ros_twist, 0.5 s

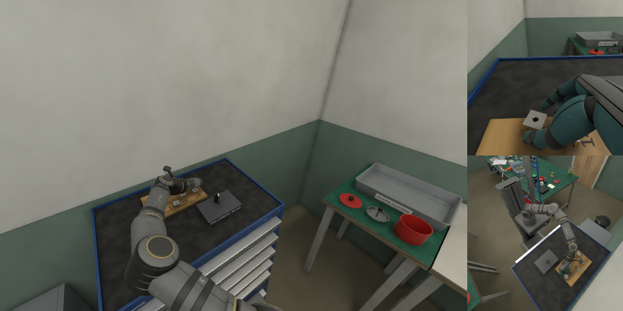R 658 -127 37, 65 -27 -71, -39 -92 0, 22, tips 13 15 105, 13 63 106, 5 36 62. Base. Camera 13 107 606, 69 -49 -53, -58 -82 0

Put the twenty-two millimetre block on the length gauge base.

twist: {linear: {x: 0.002, y: 0.003, z: -0.004}, angular: {x: 0.00, y: 0.00, z: 0.00}}
gripper: {position: 0.017}
thumb: {thumb_x: 0.000, thumb_y: 0.012, thumb_z: 0.000}
index: {index_x: 0.000, index_y: -0.008, index_z: 0.000}
middle: {middle_x: 0.000, middle_y: 0.000, middle_z: 0.000}
cmd_vel: {linear: {x: 0.000, y: 0.000}, angular: {z: 0.000}}
